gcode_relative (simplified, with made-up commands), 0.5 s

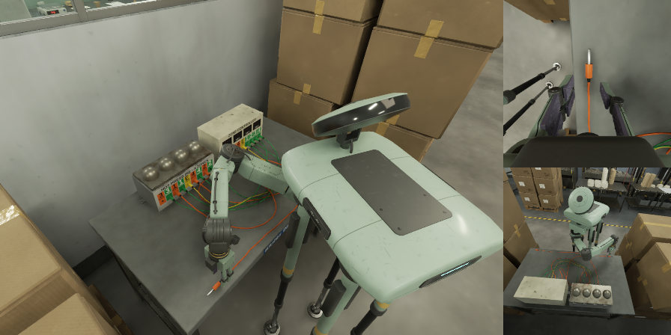R 105 421 68, -2 4 -100, 87 48 0, 45. Base. Camera -331 499 952, 69 -28 -67, -36 -93 3

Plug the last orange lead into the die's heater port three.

G91 G1 X1.1 Y4.0 Z-31.0 A0.0 B0.0 C0.0 S26.5
